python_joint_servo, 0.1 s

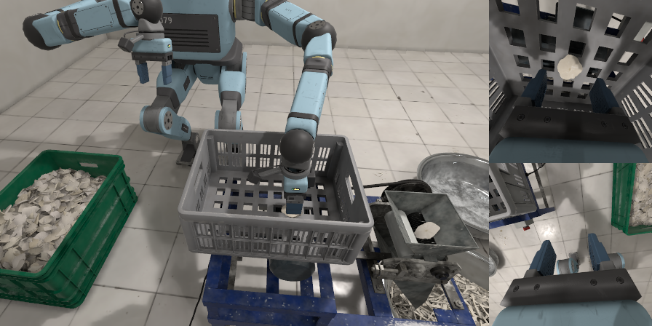R joints 89 9 -77 91 -105 101 79, 584 54 856, 26 0 -97, 0 -100 0, 56. L joints 89 34 -109 47 99 -76 -75, 790 460 644, -1 7 -100, -100 -4 0, 74. Torso joints 15. Camera 1260 395 1195, -72 -10 -68, -13 99 -1
right.servo_j([1.562, 0.151, -1.338, 1.592, -1.839, 1.762, 1.384])
right.gripper.move(0.056)
left.servo_j([1.551, 0.598, -1.908, 0.826, 1.733, -1.325, -1.316])
left.gripper.move(0.074)
torso.move(0.015)

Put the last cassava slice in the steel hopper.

left.servo_j([1.548, 0.594, -1.908, 0.819, 1.731, -1.326, -1.313])
